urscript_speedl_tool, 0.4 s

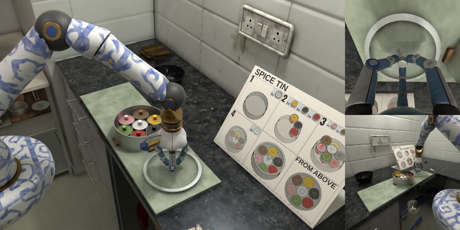R 1 722 693, 1 100 -1, -2 1 100, 19, tips 0 -18 146, 15 9 147, -16 9 146. Base. Camera 766, 0 61 79, 100 0 0

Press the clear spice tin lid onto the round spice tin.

speedl(in_tool([-0.001, 0.000, -0.053, 0.00, 0.00, 0.00]), a=5)
rq_move(252)
set_thumb([0.000, 0.026, -0.016])
set_index([-0.028, -0.016, -0.023])
set_middle([0.028, -0.018, -0.025])
set_base([0.000, 0.000, 0.000])
